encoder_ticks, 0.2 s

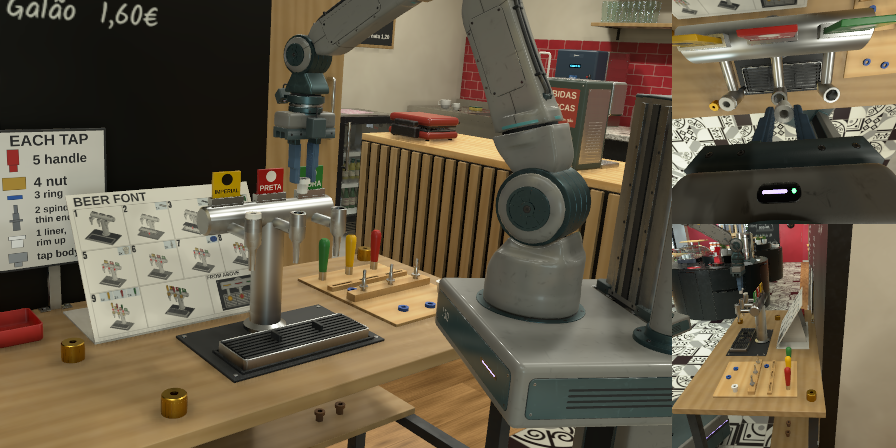R joints 46 18 1 105 0 58 15, 390 -330 344, -1 1 -100, -86 -51 0, 27. Torso joints 565. Base. Camera 531 971 581, -15 -96 -24, -99 14 6
2573,2254,2063,3238,2045,2707,2213,27,565,0,0,2048

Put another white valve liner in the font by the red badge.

2564,2271,2065,3258,2047,2668,2223,0,565,0,0,2048
